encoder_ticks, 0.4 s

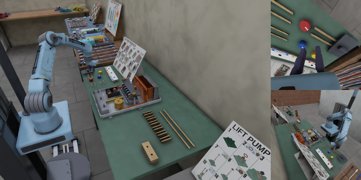R joints -72 50 -32 82 10 66 -29, 416 479 84, 1 -1 -100, -69 72 -1, 27. Torso joints 456. Base. Camera 284 -904 772, 30 77 -57, 92 -38 -3
1228,2614,1679,2981,2165,2804,1722,27,456,0,0,2048

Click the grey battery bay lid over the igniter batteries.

1254,2692,1809,2769,2021,2894,1448,27,456,0,0,2048
